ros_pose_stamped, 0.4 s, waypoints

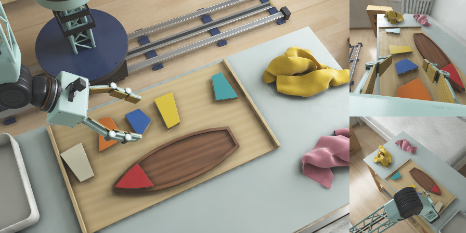R 816 -16 861, 33 75 -58, 92 -40 0, 114. Camera 1269 -149 1804, -38 23 -89, 45 89 4
pose: {position: {x: 0.8160, y: -0.0159, z: 0.8607}, orientation: {x: -0.743, y: -0.487, z: -0.385, w: 0.252}}
gripper: {position: 0.1145}

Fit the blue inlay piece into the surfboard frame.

pose: {position: {x: 0.8186, y: -0.0090, z: 0.8413}, orientation: {x: -0.743, y: -0.487, z: -0.385, w: 0.251}}
